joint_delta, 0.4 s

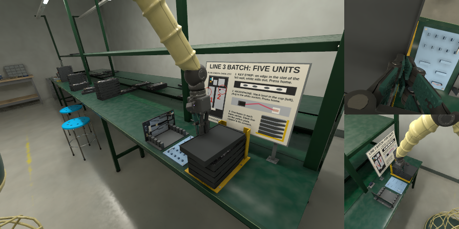R joints 125 -7 -16 102 21 -29 -7, 730 -337 153, -5 -13 -99, 27 95 -13, 3. Torso joints 725. Camera 191 -614 503, 71 57 -41, 59 -80 -9

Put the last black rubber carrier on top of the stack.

R493495496483499491507497
